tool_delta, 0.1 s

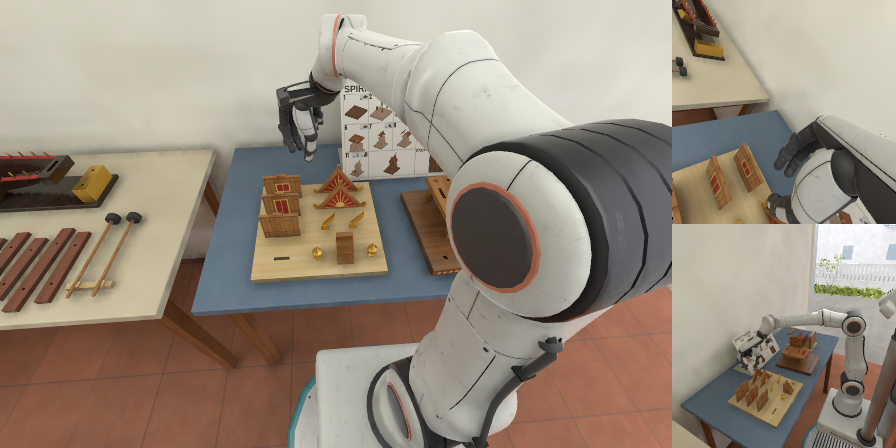R -88 417 584, -2 100 -3, -60 1 80, 35, tips 21 38 176, 34 95 178, 9 95 178, -14 57 93, -30 55 85. Base. Head -4 51. Camera 615, 0 78 63, 100 0 0

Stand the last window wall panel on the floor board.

R514521508499498519501t500500500m500500500r500500499l500500499 B500500500
